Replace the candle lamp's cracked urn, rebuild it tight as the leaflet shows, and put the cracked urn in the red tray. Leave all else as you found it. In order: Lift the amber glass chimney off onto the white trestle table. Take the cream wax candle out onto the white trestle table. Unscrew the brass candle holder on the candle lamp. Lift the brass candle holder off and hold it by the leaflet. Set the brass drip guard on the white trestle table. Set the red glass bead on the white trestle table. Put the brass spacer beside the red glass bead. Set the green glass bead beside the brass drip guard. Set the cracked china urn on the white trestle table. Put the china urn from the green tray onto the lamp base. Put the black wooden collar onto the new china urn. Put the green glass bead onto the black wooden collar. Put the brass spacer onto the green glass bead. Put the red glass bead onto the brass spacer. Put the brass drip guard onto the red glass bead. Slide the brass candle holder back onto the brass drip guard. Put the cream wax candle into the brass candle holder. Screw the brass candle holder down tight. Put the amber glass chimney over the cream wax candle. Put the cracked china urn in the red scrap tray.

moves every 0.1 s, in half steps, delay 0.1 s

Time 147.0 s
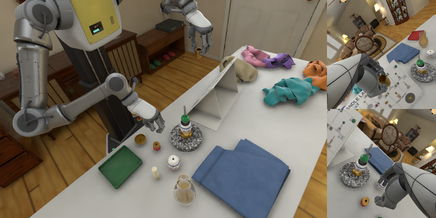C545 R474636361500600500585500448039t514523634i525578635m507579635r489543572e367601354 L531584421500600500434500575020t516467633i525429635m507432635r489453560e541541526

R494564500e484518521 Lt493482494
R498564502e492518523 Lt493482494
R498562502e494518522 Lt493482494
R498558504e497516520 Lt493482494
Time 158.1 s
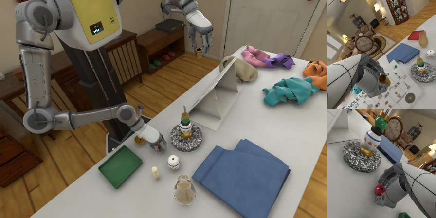C545 R473670360500600500585500448037t514525634i526578635m507578635r489543571e363609365 L531584421500600500434500575020t516467633i525429635m507432635r489453560e541541526

Rt500499500i500495500m500495500 Lt493482494
Ri500495500m500501500 Lt493482494
Ri500495500m500502500 Lt493482494
Rt500504499i500499499m500498499 Lt493482494
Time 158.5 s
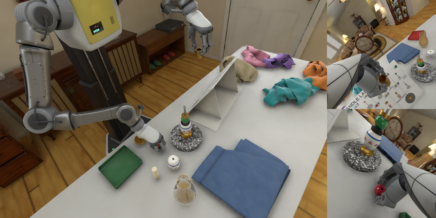C545 R473670360500600500585500448033t514524634i526573636m507574635r489543571e363609365 L531584421500600500434500575020t516467633i525429635m507432635r489453560e541541526

Rt501510498i499497499m500494499r500500498 Lt493482494
Rt501514497i499495498m500492498r500500497 Lt493482494
Rt501511498m500495499r500500497 Lt493482494
Rt501510498r500500497 Lt493482494
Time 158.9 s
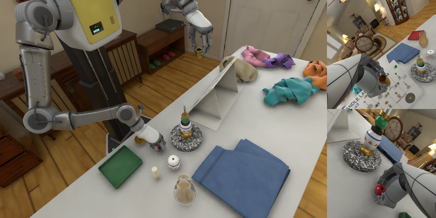C545 R473670360500600500585500448031t515526634i526572635m507573635r489543569e363609365 L531584421500600500434500575020t516467633i525429635m507432635r489453560e541541526

R500496502t501510498i499495499r500500497 Lt493482494
R500472502t501510498r500500497 Lt493482494
R498442500 Lt493482494
R498416500t501510498r500501497e504476468 Lt493482494
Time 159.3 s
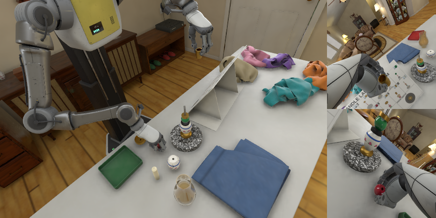C545 R473666360500600500585500448031t515526634i526572635m507573635r489543565e363608363 L531584421500600500434500575020t516467633i525429635m507432635r489453560e541541526

R500398502t501512498i499494499m500495498r500501497e511472461 Lt493482494
R500390502t501513498m500494498e515470459 Lt493482494
R502390502t501514497i499493498m500493498r500501498e523470462 Lt493482494
R516392507t501514497e541474465 Lt493482494
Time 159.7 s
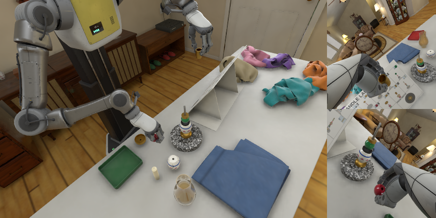C545 R473644360501600500585500448030t515526634i526572636m507573635r489544562e365601355 L531584421500600500434500575020t516467633i525429635m507432635r489453560e541541526

R531398514t501514497r500502499e563478466 Lt493482494
R555414522500496502500t501514496 Lt493482494
R574426527500494502500t501514496 Lt493482494
R584434530500492500500t501514497 Lt493482494
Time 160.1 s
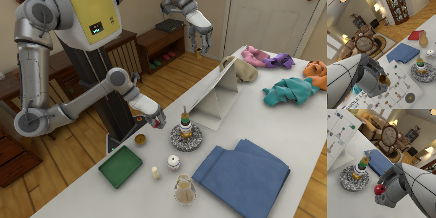C545 R480626363500600500586500448030t515526634i526572635m507573635r489546561e376598351 L531584421500600500434500575020t516467633i525429635m507432635r489453560e541541526

R586438532500492500500t501514497 Lt493482494
R584440534500492500500t501514497 Lt493482494
R580444532500494500500t501514497 Lt493482494
R564470525500496498500t501514497 Lt493482494
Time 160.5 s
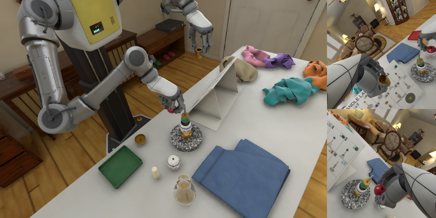C545 R499613369499600500589501454030t515526634i526572635m507573635r489546561e400595350 L531584421500600500434500575020t516467633i525429635m507432635r489453560e541541526

R545496517500496498500t500514497 Lt493482494
R521506510t500514497 Lt493482494
R506502504t500514497 Lt493482494
Rt500514497 Lt493482494
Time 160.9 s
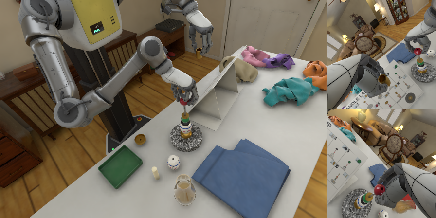C545 R510610373499600500590501456030t515526634i526572635m507573635r489546561e411593352 L531584421500600500434500575020t516467633i525429635m507432635r489453560e541541526

Rt500514497m500493497 Lt493482494
Rt500514497 Lt493482494
R496502500498500500500t500514497 Lt493482494
R496504500496500502500t500514497 Lt493482494
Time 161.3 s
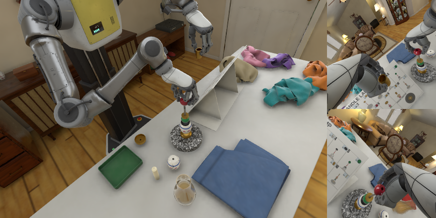C545 R510610373500600500590500456030t515526634i526572635m507572635r489546561e411594352 L531584421500600500434500575020t516467633i525429635m507432635r489453560e541541526

R496508500t500514497 Lt493482494
R496512502t500514497 Lt493482494
R498514502t500514497 Lt493482494
R498514500t500514497 Lt493482494
